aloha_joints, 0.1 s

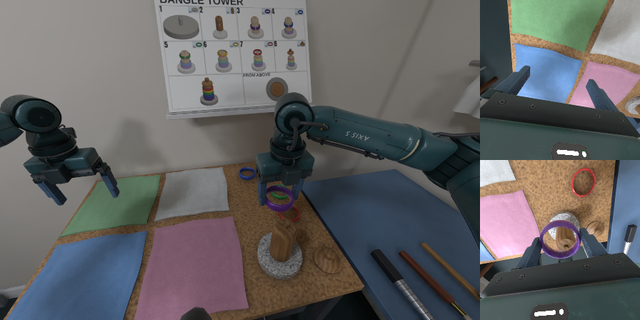R joints 86 46 -75 116 -87 103 -110, 397 -173 984, 0 0 -100, 0 -100 0, 74. L joints 94 51 -86 90 92 -97 39, 502 284 981, 0 0 -100, 0 -100 0, 110. Torso joints 362. Base. Head -12 35. Camera 116 -18 1308, 80 -17 -57, -21 -98 0
[1.634, 0.894, -1.500, 1.578, 1.613, -1.691, 0.689, 1.00, 1.502, 0.811, -1.303, 2.031, -1.518, 1.790, -1.927, 0.67, 0.362, 0.000, 0.000, 0.000, -0.208, 0.609]

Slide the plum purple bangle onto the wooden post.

[1.634, 0.893, -1.500, 1.577, 1.612, -1.690, 0.688, 1.00, 1.476, 0.872, -1.295, 2.161, -1.503, 1.778, -1.857, 0.64, 0.362, 0.000, 0.000, 0.000, -0.208, 0.611]
